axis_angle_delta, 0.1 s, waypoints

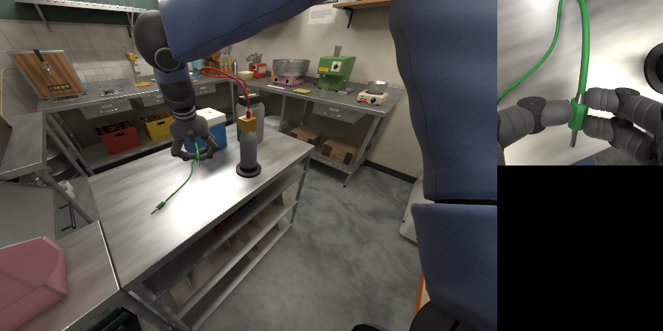R 664 58 1008, 28 -1 -96, 14 -99 5, 9, tips 0 -18 158, 15 13 160, -15 13 161. Base. Camera 140 -22 1343, 78 -16 -60, -20 -98 0

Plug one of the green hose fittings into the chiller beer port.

position: 11.0 -1.2 9.0; rotation: -0.13 -0.66 -0.74 42.8; gripper: 0.0; thumb: 0.0 2.0 -1.2; index: 0.0 -1.6 -0.9; middle: 0.0 -1.9 -1.0
base: 0.0 0.0 0.0
